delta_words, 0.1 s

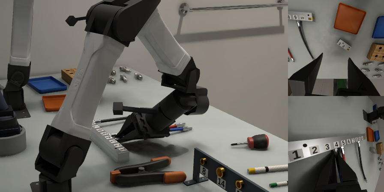R -52 459 1109, -60 68 42, -35 -69 63, 10. L -130 323 1419, -1 100 1, -34 -2 94, 75. Camera 1278, 1 30 95, 100 -2 0

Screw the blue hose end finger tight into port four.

R right 0 tipnear 1 close 10 L right 0 tipaway 0
